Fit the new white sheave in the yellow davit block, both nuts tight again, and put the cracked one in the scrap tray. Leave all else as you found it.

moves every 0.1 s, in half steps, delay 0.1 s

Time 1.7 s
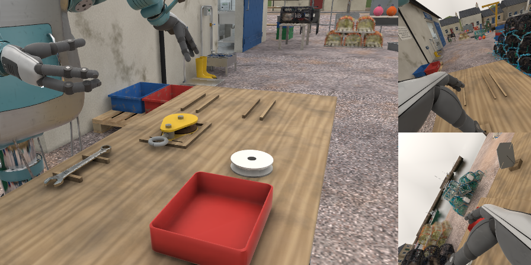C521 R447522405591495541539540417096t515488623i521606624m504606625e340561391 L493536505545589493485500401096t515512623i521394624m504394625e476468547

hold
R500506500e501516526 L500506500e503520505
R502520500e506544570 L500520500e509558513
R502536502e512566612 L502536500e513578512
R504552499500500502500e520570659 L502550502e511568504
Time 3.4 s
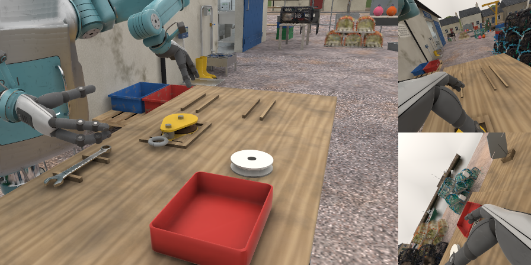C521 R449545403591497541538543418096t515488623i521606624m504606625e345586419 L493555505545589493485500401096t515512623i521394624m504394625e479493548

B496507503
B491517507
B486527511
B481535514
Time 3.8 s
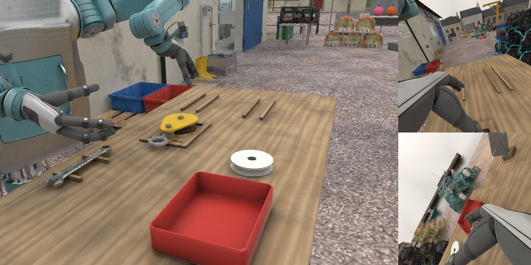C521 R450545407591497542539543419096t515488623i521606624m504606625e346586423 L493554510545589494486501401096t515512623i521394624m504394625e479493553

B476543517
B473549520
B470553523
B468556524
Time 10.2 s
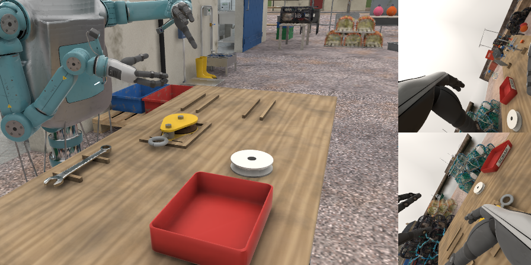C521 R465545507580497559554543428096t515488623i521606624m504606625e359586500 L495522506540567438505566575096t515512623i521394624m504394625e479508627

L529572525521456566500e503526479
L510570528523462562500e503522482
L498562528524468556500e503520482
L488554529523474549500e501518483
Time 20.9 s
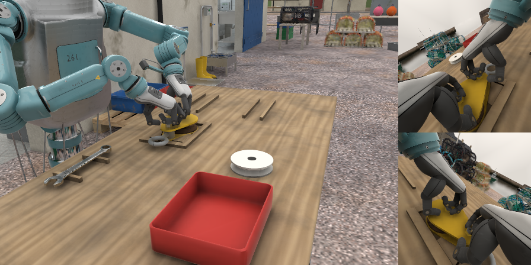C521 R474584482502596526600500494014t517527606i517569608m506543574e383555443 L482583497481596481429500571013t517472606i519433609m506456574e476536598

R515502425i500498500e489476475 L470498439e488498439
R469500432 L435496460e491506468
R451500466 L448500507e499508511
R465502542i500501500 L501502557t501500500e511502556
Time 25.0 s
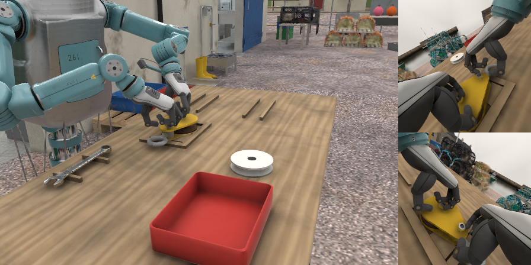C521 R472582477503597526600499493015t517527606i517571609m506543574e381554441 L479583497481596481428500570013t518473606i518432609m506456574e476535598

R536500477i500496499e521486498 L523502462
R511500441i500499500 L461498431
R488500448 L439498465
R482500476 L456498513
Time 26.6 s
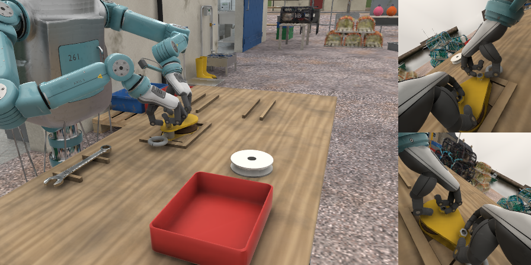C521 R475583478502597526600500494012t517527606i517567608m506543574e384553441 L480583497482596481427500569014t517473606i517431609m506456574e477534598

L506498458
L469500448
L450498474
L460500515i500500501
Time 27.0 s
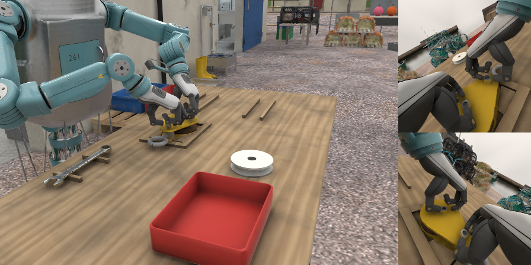C521 R475583478502597526600500494012t517527606i517567608m506543574e384553441 L484583493482597482427499568015t516475607i517434607m506456574e476533593

L494500549e510496546
L529500554e513488552
L549500521
L552504493i500506497
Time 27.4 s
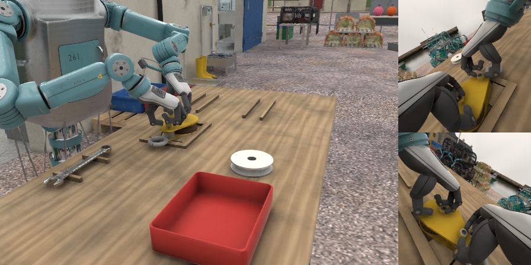C521 R475583478502597526600500494012t517527606i517567608m506543574e384553441 L481582498482596481428500569015t517472606i518428610m506456574e477533598

L506498458i500503498
L468500446
L450498474
L460500515
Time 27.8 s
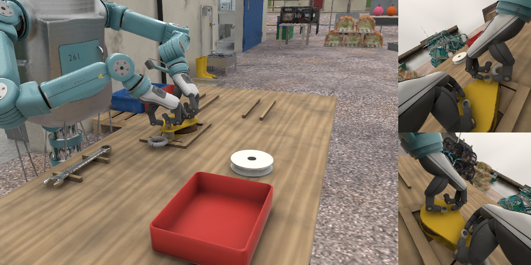C521 R475583478502597526600500494012t517527606i517567608m506543574e384553441 L484583493482597482427499568014t516474607i518434607m506456574e476533593

L496500548
L528500552e513492552
L549502521e508486522
L560504497
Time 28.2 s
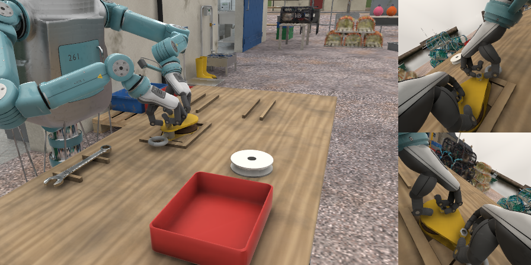C521 R475583478502597526600500494012t517527606i517567608m506543574e384553441 L479582497481596481428500570014t517473606i519431609m506456574e477534598

L526504472
L473498449
L462498467
L478500502
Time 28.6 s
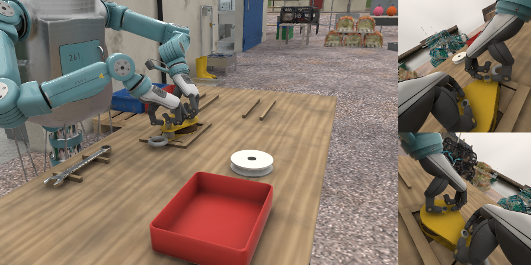C521 R476583478502597526600500494012t517527606i517567608m506543574e384553441 L484583493482597481427499568014t517474607i517434607m506456574e476533593

L499502524
L512500524
L510498512
L504500505
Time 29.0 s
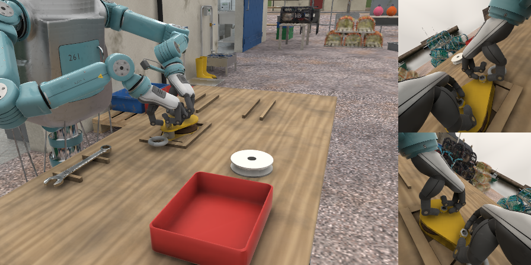C521 R476583478502597526600500494012t517527606i517567608m506543574e384553441 L483583495482597481427500568012t517473606i517434607m506456574e476534595

hold
hold
hold
R500502500500492500500 L502500499500504500500
R500502500499484498500 L501500502499508498500
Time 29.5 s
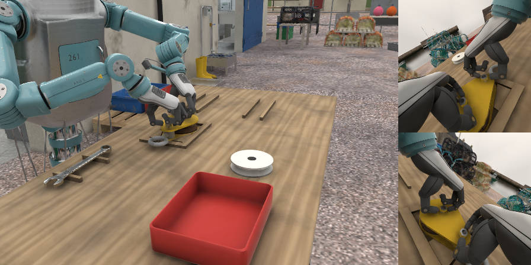C521 R475583478502597526600500494012t517527606i517567608m506543574e384553441 L483583496482597481427500568012t517473606i517434607m506456574e476534595

R501502502500478497500 L501502502499510498500
R501502502500476497500 L501504502499512498500
R501502502502478499500 L501502502497510500500
R502502499500482500500 L501502502499508498500
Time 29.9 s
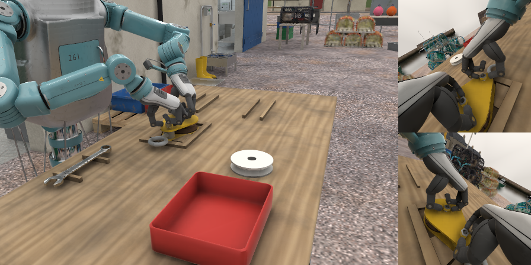C521 R475583478500597526600499506012t517527606i517567608m506543574e385552441 L483583496482597482431501572012t517473606i517434607m506456574e477533596

R501500502500490500500
R500500500 L499500498500502500500
R500500500
R500500500500500500500
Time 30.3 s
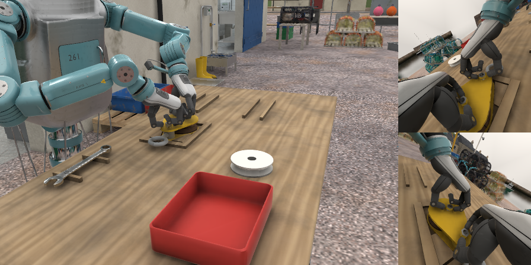C521 R476583478497597526599498517012t517527606i517567608m506543574e385551441 L483583496482597482434502575012t517473606i517434607m506456574e477533597

hold
R500500500t501505500i501495500 Lt500496500i500504500
hold
Ri501495500 Li500504500
Rt500502500i500495500 Lt500497500i500505500
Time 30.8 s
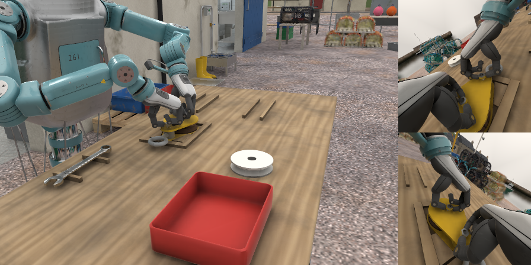C521 R476583478497597526599498517008t518531606i518563608m506543574e385551441 L483583496481597482435502576009t517470606i518436607m506456574e477533597

Ri500500499
Rt500499500i500499499 Lt500498500i500499500
Rt500499499i500497498m500500499 Lt500501499i500501499
Rt500501498i501494498m500500497 Lt501499498i501503498m500500498
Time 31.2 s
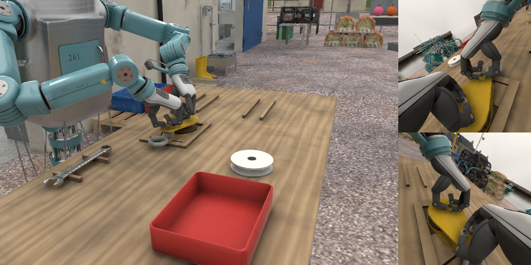C521 R476583478497597526599498517006t518532607i518562608m506543574e386551441 L483583496481597482435502576006t517468607i518438608m506456574e477533597

Rt500503498i501493498 Lt501497498i501506498m500500497
Rm500500497 Lm500500497
R497498500t500504499i501493498m500500497 L500498500t500496499i501506498m500500497
R497496500m500500497 L498496501t500495499m500500497
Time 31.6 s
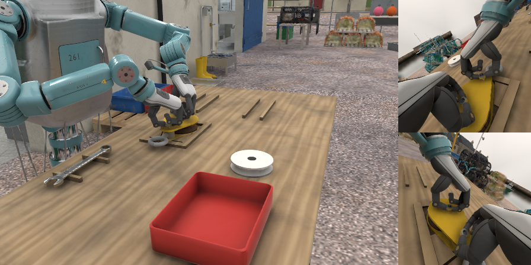C521 R476583478497597526599498517004t518532605i518560608m506543571e386551441 L484583496481597482435502576005t518468606i518440607m506456571e477533597

R497486500m500500497 L498484501i501506498m500500497e506486500
R499470498t501504498m500500497 L501468502m500500497e508476501
R517464489499506498500m500500497 L519466513500496500500m500500497
R544472468499518498500i502493495m500500497 L550478531500486500500m500500497
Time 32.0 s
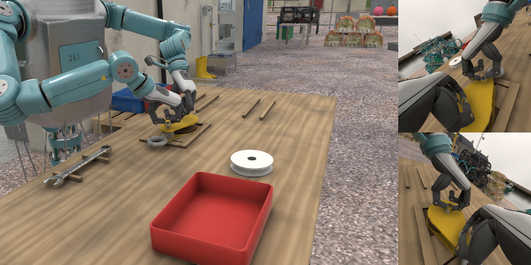C521 R476580478497597526599498516001t518534605i518558608m506543567e386551440 L484579496481597482434502575004t517467606i518440608m506456568e478531597

R571494454500528500500t500504499i501496498m500500497 L578496549500480500500
R580504446500532500500t499497502i499502502m500500501 L585506554500478500500t501495497m500500497
R554506465500522500500t499501502i499499503m500500510 L555508537500486500500
Rt500502502i500498502 L522502513500494500500
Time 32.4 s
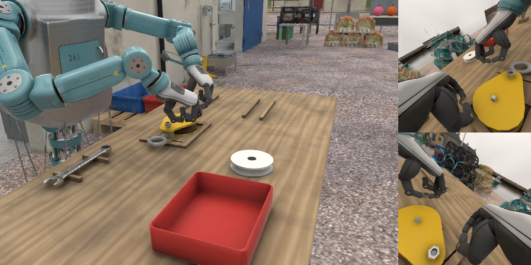C521 R490578469502597526600499498000t518536605i519554606m506543565e394548443 L499578506484597480425501566004t518467606i518440608m506456564e479530604

Rt500503501 Lm500499499
Rt500504500
Rt500504500
R498500501500502500500t500497500i499506500 L504500502
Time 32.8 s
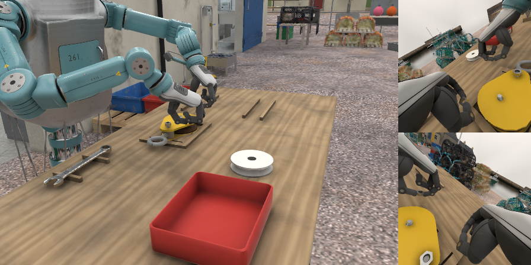C521 R491578468503597526600498496000t518539606i519552608m506543574e396548444 L500578506484597479424501565004t518467606i518440608m506455563e479530605

R491498505500512500500t500491500i498512500 L512500508500496500500
R485498510500520500500t500487501i498514500 L524502516500492500500
R479498515500528500500 L535504523500490500500
R476498515500534500500 L540504526500490500500
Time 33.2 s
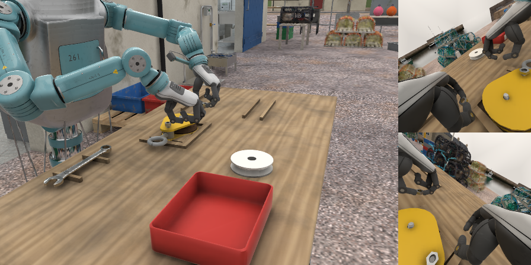C521 R489578470505597525599498486008t518530607i518564608m506543575e394549444 L503579509485597479422501562004t518467606i518440608m506455563e479530606

R474498516500536500500t500498499 L542504528500490500500
R473498518500536500500 L540506526500490500500
R473498518500536500500 L535514523500490500500
R474498516500536500500 L530522520499492498500
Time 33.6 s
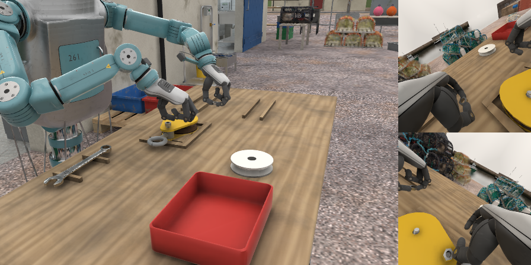C521 R483578473512597523592498461013t518527606i517567608m506543575e390553444 L512580514486597478418501557004t518467606i518440608m506455563e479530609

R474498516500536500500 L519530513
R474498519501536502500 L511534507502498499500
R474500519501536502500 L503538500
R476504515498532501500 L500536500t500496499i501506497
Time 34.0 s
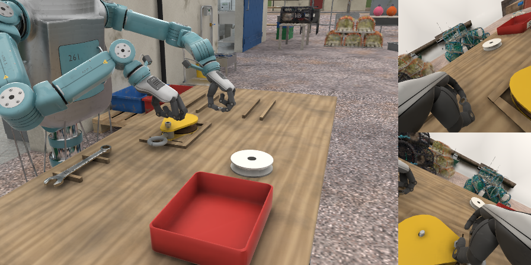C521 R478577476517596520579498438013t518527606i517567608m506543575e390557447 L515586516488597478416502554004t518467606i518440608m506455563e478533610

R485514510498522501500 L498532501
R492524506500510500500 L500524500e499504498
R497526503500504500500 L499516498
R499520498 L499510498
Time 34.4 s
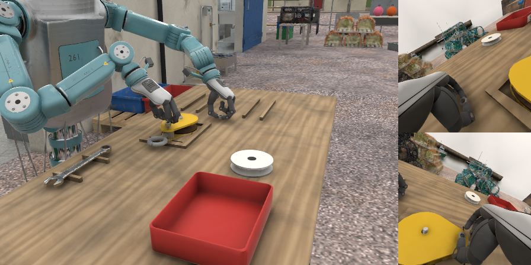C521 R475581478520597517570498428013t518527606i517567608m506543575e390560451 L515592516488597478416502554005t518467606i518440608m506455563e477535609

R500514500e496498498 L500508500
R500510500
L500502500
L500502500
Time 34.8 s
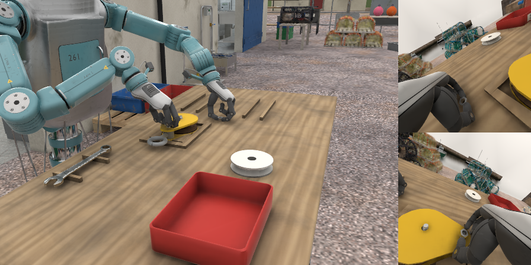C521 R475583478520597517569498428013t518527606i517567608m506543575e389561451 L515594516488597478416502554005t518467606i518440608m506455563e477536609

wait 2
Rt500504500i500496500
Rt500505500i501495500
Ri501495500
Ri501495500
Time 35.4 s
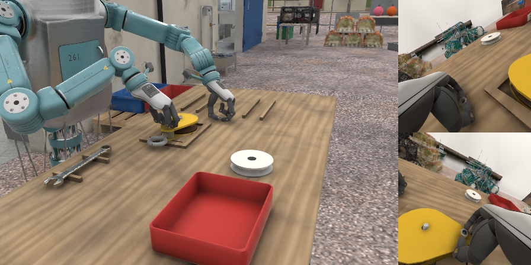C521 R475583478520597517569498428009t518529606i518564608m506543575e389561451 L515594516488597478416502554004t518467606i518440608m506455563e477536609

Ri500495500
Rt500498500i500499499
Rt500499499i500498498m500500499
Rt500502498i501496497m500500497
Rt500504498i501495497
Rm500500497
Rt501504499i501494498m500500497
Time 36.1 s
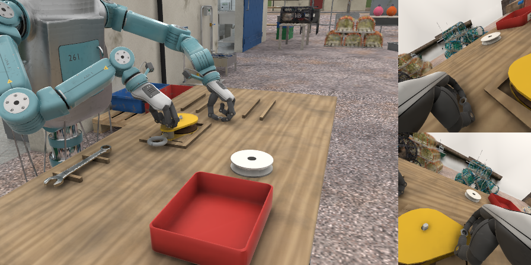C521 R475583478520597517569498428005t518532605i518560607m506543572e389561451 L515594516488597478416502554004t518467606i518440608m506455563e477536609

Rm500500497
R500500500500496500500m500500497
R500500500500482500500m500500497
R501500502500468500500t500503498m500500497
R501500502500464500500
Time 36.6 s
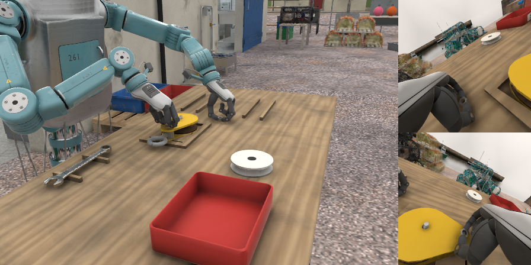C521 R475583478519597518573498432004t518533606i518560608m506543568e388560450 L515594516488597478416502554004t518467606i518440608m506455563e477536609

R501500502500462500500m500500497
R503500500500462500500
R502500499500462500500
R500500500500464500500i501493497m500501498
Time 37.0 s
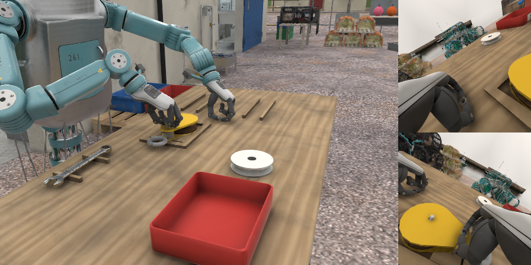C521 R475583478513597522589498454004t519533606i518560608m506544565e385557445 L515594516488597478416502554004t518467606i518440608m506455563e477536609

R501500502500462500500
R501500502501462502500
R501500504501462502500
R501500504500462500500
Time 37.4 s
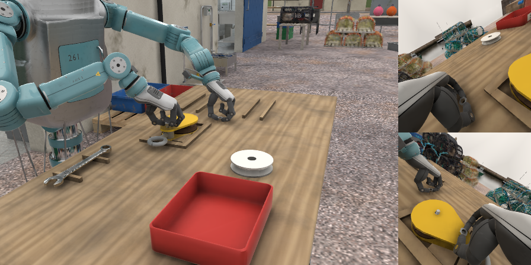C521 R475583478507597525598498478005t519533606i518561608m506544563e383554441 L515594516488597478416502554004t518467606i518440608m506455563e477536609

R502500506502462499500
R501500507502462499500
R500500506500462500500
R500500506500462500500
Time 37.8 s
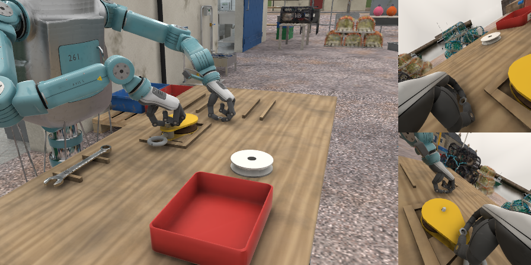C521 R476583477501597526600498501005t519533606i518561608m506545563e384551439 L515594516488597478416502554004t518467606i518440608m506455563e477536609

R500498503500462500500
R500498503500462500500
R500498503500462500500
R500498503500462500500
